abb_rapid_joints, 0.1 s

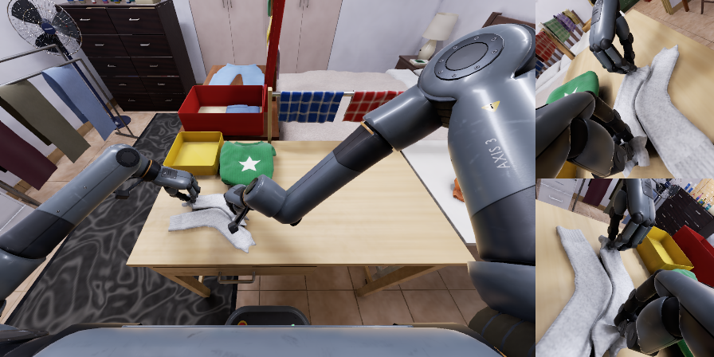R joints 107 35 -125 123 21 -37 112, 423 93 829, 1 0 -100, 73 69 1, 0, tips 16 50 119, 24 55 124, 6 55 123, -13 53 120. L joints 8 62 -11 114 94 -75 -53, 475 270 828, 1 -2 -100, -17 99 -3, 0, tips 18 -46 120, 25 -60 125, 6 -57 124, -13 -52 121. Torso joints 599. Base. Head 0 50. Camera 127 0 1349, 64 0 -77, 0 -100 0
T_ROB_R: MoveAbsJ [107.4,34.6,-125.0,123.4,21.0,-37.5,111.8], vmax, fine, tool0;
T_ROB_R: g_MoveTo 0.0;
T_ROB_R: Set_thumb [15.9,50.2,118.7];
T_ROB_R: Set_index [24.3,55.4,123.6];
T_ROB_R: Set_middle [5.6,55.0,122.8];
T_ROB_R: Set_ring [-13.1,52.9,120.5];
T_ROB_L: MoveAbsJ [8.5,62.5,-11.0,113.6,94.5,-74.8,-53.4], vmax, fine, tool0;
T_ROB_L: g_MoveTo 0.0;
T_ROB_L: Set_thumb [17.6,-46.1,120.3];
T_ROB_L: Set_index [24.6,-59.5,124.8];
T_ROB_L: Set_middle [5.6,-57.0,124.5];
T_ROB_L: Set_ring [-13.0,-52.0,120.6];
Set_torso [599.0];
Set_base [0.0,0.0,0.0];
Set_head [0.0,50.0];

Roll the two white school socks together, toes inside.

T_ROB_R: MoveAbsJ [107.2,34.9,-124.6,125.7,20.0,-39.2,112.0], vmax, fine, tool0;
T_ROB_R: Set_thumb [20.4,69.3,107.6];
T_ROB_R: Set_index [23.4,39.2,116.3];
T_ROB_R: Set_middle [5.6,48.4,119.8];
T_ROB_R: Set_ring [-13.3,52.8,120.5];
T_ROB_L: MoveAbsJ [4.0,64.0,-8.4,117.6,94.7,-73.5,-52.1], vmax, fine, tool0;
T_ROB_L: Set_thumb [20.7,-69.0,108.1];
T_ROB_L: Set_index [22.6,-38.5,115.7];
T_ROB_L: Set_middle [5.6,-48.2,119.7];
T_ROB_L: Set_ring [-13.1,-51.9,120.6];
Set_base [0.1,0.2,0.0];
